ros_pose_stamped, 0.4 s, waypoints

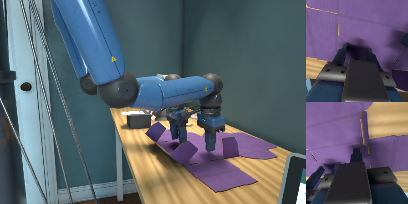R 544 -107 35, 11 8 -99, 0 -100 -8, 0. L 485 19 31, 13 0 -99, 0 -100 0, 60. Base. Camera 111 -692 309, 34 93 -16, 94 -35 0
right_pose: {position: {x: 0.5439, y: -0.1071, z: 0.0350}, orientation: {x: -0.998, y: 0.001, z: -0.053, w: 0.040}}
right_gripper: {position: 0.0000}
left_pose: {position: {x: 0.4849, y: 0.0189, z: 0.0311}, orientation: {x: 0.998, y: 0.000, z: 0.067, w: 0.000}}
left_gripper: {position: 0.0603}
base: {forward: 0.0000, left: 0.0000, turn_left: 0.000}

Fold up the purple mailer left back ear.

right_pose: {position: {x: 0.5317, y: -0.0986, z: 0.0357}, orientation: {x: -0.998, y: 0.003, z: -0.059, w: 0.029}}
right_gripper: {position: 0.0007}
left_pose: {position: {x: 0.5543, y: 0.1152, z: 0.0378}, orientation: {x: 0.999, y: -0.001, z: 0.048, w: 0.006}}
base: {forward: 0.0000, left: 0.0000, turn_left: 0.001}
